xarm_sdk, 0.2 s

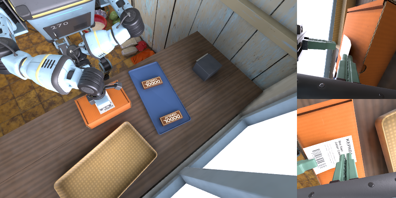R 645 -55 116, 0 -1 -100, 100 -2 0, 3. L 557 -53 98, 94 -3 -35, -35 1 -94, 0. Base. Camera 946 -54 764, -30 27 -91, 55 84 7
right.set_servo_cartesian([645.0, -55.3, 116.3, 180.0, 0.4, 89.1])
right.set_gripper_position(23)
left.set_servo_cartesian([557.0, -53.1, 97.9, -110.2, -0.2, -91.8])
left.set_gripper_position(0)
base.move(0.0, 0.0, 0.0)

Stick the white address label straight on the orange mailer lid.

right.set_servo_cartesian([645.0, -55.3, 107.3, 180.0, 0.4, 89.1])
right.set_gripper_position(50)
left.set_servo_cartesian([557.0, -53.1, 97.9, -110.2, -0.2, -91.6])
left.set_gripper_position(1)
base.move(0.1, 0.0, 0.0)
